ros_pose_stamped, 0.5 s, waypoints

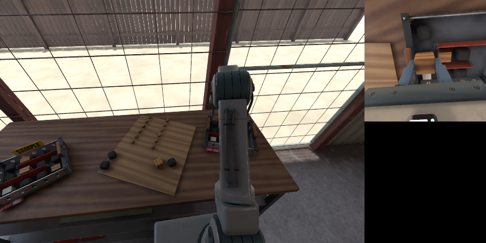R 642 -152 1001, 0 0 -100, -32 -95 0, 38. Base. Camera 6 139 1565, 73 -10 -68, -13 -99 0
pose: {position: {x: 0.6423, y: -0.1518, z: 1.0005}, orientation: {x: -0.987, y: 0.162, z: 0.002, w: 0.001}}
gripper: {position: 0.0382}
base: {forward: 0.0000, left: 0.0000, turn_left: 0.000}

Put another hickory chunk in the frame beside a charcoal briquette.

pose: {position: {x: 0.6652, y: -0.2247, z: 0.9598}, orientation: {x: -0.986, y: 0.169, z: 0.001, w: 0.000}}
gripper: {position: 0.0350}
base: {forward: 0.0001, left: 0.0000, turn_left: 0.000}
